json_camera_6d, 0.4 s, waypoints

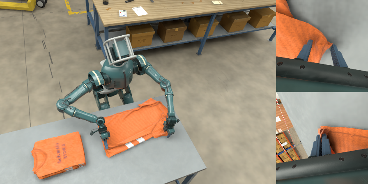R -239 422 1658, 19 97 13, -32 -6 95, 3. L 240 348 1827, -9 64 76, 36 74 -57, 50. Base. Camera 2407, 9 -64 -76
{"right": {"position": [-0.239, 0.422, 1.658], "rotation": [-0.929, 0.219, -0.297, -0.317, -0.062, 0.947], "gripper": 0.003}, "left": {"position": [0.240, 0.348, 1.827], "rotation": [0.927, -0.225, 0.301, 0.364, 0.736, -0.570], "gripper": 0.050}, "base": [0.000, 0.000, 0.000]}

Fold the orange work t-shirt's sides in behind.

{"right": {"position": [-0.239, 0.423, 1.658], "rotation": [-0.929, 0.219, -0.297, -0.317, -0.062, 0.946], "gripper": 0.001}, "left": {"position": [0.240, 0.348, 1.826], "rotation": [0.927, -0.225, 0.301, 0.364, 0.736, -0.570], "gripper": 0.050}, "base": [0.000, 0.000, 0.001]}
